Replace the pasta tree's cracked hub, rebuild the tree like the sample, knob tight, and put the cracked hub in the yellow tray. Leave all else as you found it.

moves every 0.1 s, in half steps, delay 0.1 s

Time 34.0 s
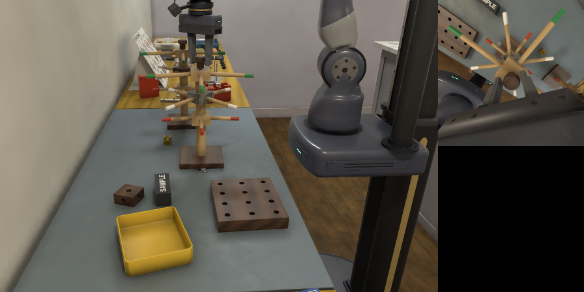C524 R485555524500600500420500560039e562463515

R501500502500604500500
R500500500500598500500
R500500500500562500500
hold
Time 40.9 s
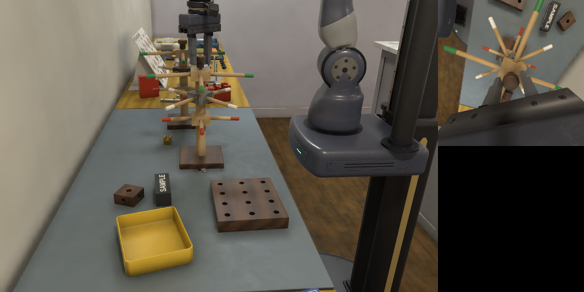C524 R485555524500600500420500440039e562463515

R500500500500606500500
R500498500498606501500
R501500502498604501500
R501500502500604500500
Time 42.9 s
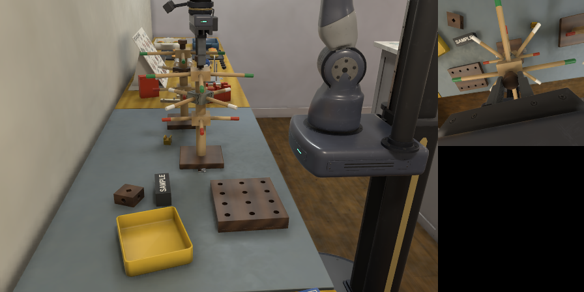C524 R485555524500600500472500596029e562463515

R500498500500394500500
R500498497500396500500
R500498497500396500500
R500498497502394499500
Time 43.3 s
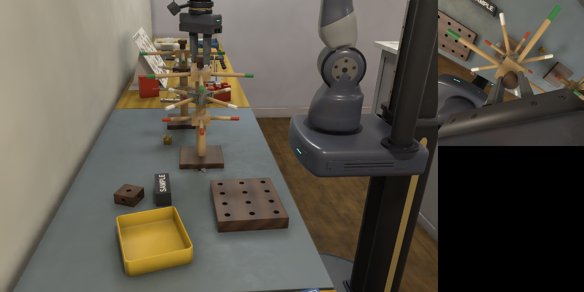C524 R485555525500600500412500548029e562463515

R502498499502394499500
R502496499500394500500
R502496499500394500500
R503496498502394499500
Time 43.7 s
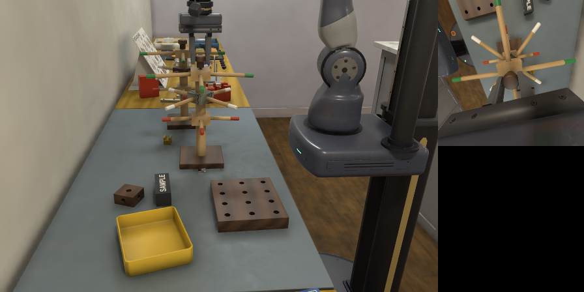C524 R485555525500600500404500471029e562463516

R503496498502394499500
R503496498500396500500
R503496498503396500500
R503496498503394500500
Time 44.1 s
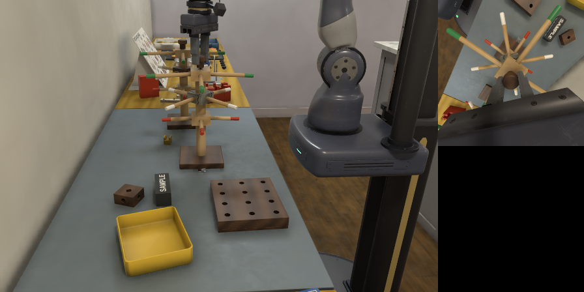C524 R485555524500600499453499412029e562463516

R504496499503394500500
R504496499503394500500
R503498500500396500500
R503498500500396497500
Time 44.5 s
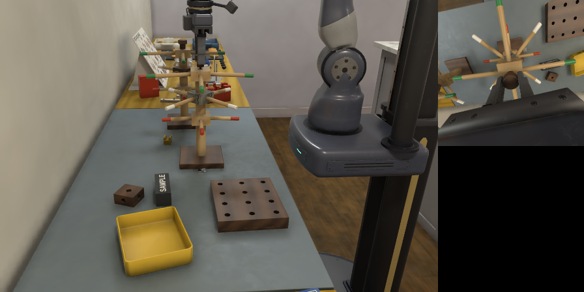C524 R485554524499600500530501405029e563463515

R503498500502396499500
R503500500500394500500
R501498502500394500500
R501498502502394499500
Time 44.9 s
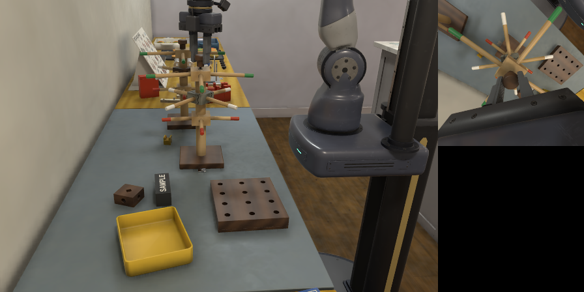C524 R485554524500600500589500454029e563463515

R501498502502394499500
R501500502500394500500
R500500500500396500500
R500498500500396500500
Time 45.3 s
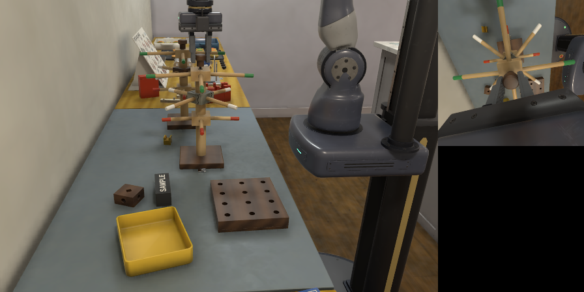C524 R485554524500600500595500531029e562463515

R500498500500394500500
R501498502500394500500
R501498502501402502500
R501498502501438502500
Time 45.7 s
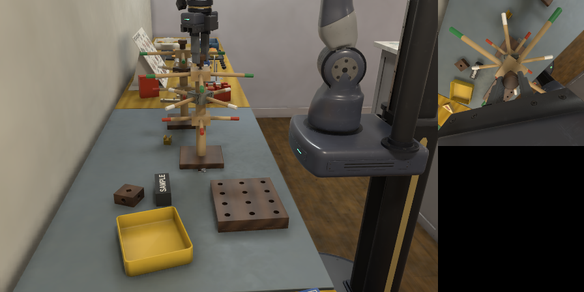C524 R485554524500600500546500589029e562463515

R500500500500476500500
R500500500
hold
R500496500
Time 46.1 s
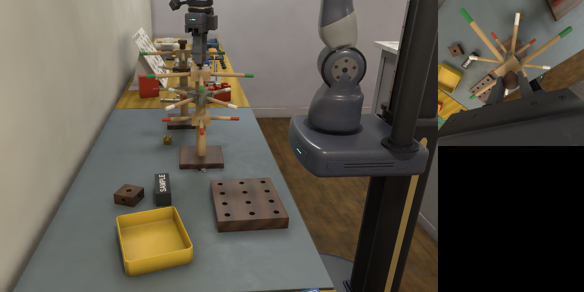C524 R485554524500600500528500596029e562463515

R498478501498502501500
R494460505498504501500
R476464515500506500500
R453486528502510499500
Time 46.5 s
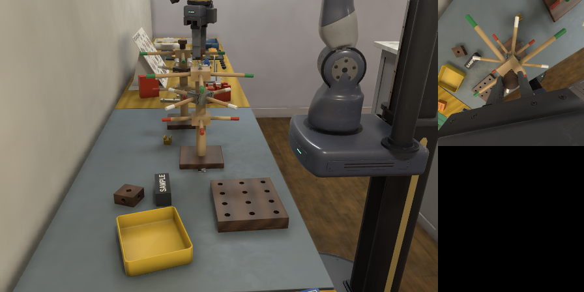C524 R484548525500600500530501595029e564463515

R431514538500512500500
R418536545500514500500
R418552547500516500500
R422560546501516502500
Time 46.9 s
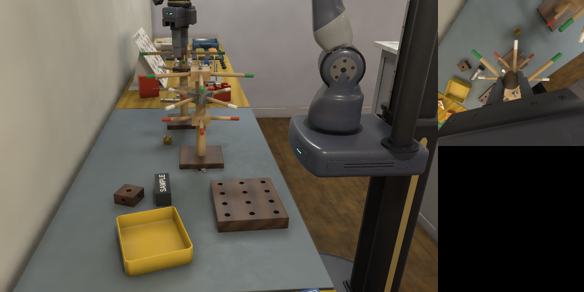C524 R469552534501600500539500592029e549467519

R426568541501516502500
R429572539501516502500
R433576538500516503500
R439580536500516503500
